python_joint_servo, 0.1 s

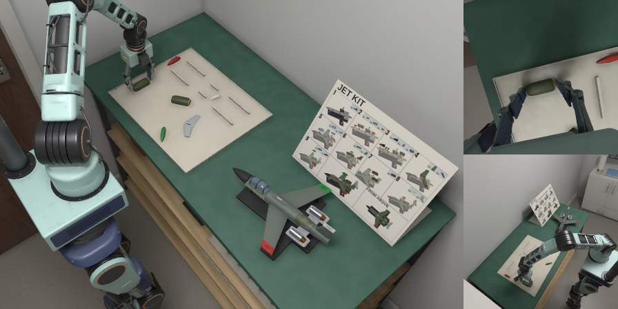R joints -53 54 -14 90 31 36 107, 428 412 35, -1 13 -99, 100 5 0, 77. Torso joints 455. Base. Camera -74 -754 1203, 38 47 -80, 78 -62 0
arm.servo_j([-0.927, 0.944, -0.252, 1.563, 0.535, 0.629, 1.869])
arm.gripper.move(0.077)
torso.move(0.455)
base.move(0.000, 0.000, 0.000)

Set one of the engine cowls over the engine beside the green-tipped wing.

arm.servo_j([-0.926, 0.947, -0.250, 1.563, 0.538, 0.622, 1.867])
